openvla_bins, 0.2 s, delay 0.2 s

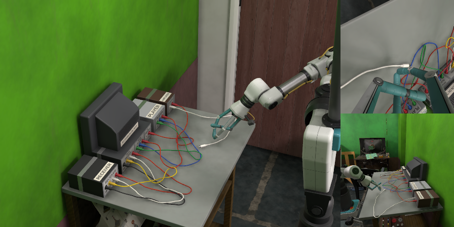R 202 103 2359, -60 71 37, -79 -44 -44, 30, tips 0 53 154, 5 2 199, -5 2 199. Base. Camera 1454, -1 -83 -56

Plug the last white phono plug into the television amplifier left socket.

128 127 128 128 128 128 39 128 128 128 128 128 128 128 128 128 128 128 128
